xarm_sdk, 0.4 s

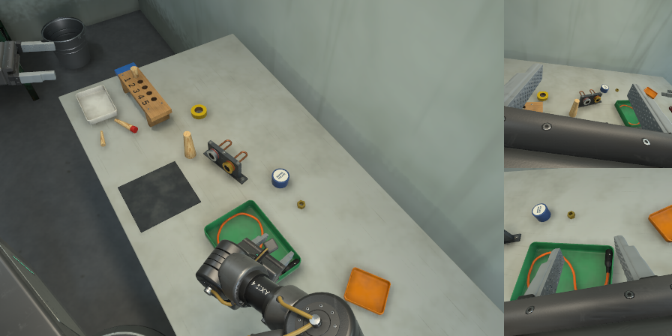R 556 -226 200, 82 6 -57, 7 -100 0, 66. L 455 438 446, 86 -50 -14, -50 -87 5, 110. Base. Camera 208 -436 1087, 44 38 -81, 68 -74 2
right.set_servo_cartesian([556.2, -225.9, 199.9, -179.9, -55.0, 4.2])
right.set_gripper_position(507)
left.set_servo_cartesian([454.6, 438.2, 446.0, 159.9, -81.5, -10.0])
left.set_gripper_position(850)
base.move(0.0, 0.0, 0.0)

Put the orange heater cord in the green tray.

finish()
